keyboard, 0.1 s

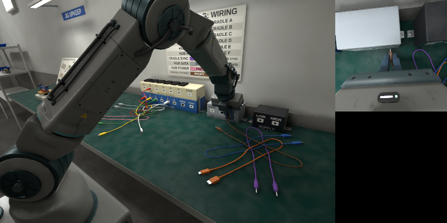R 233 340 672, 27 90 33, 78 0 -63, 10. Base. Camera 382, -4 40 92, 100 9 0

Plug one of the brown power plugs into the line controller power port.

> d1 w2 x4
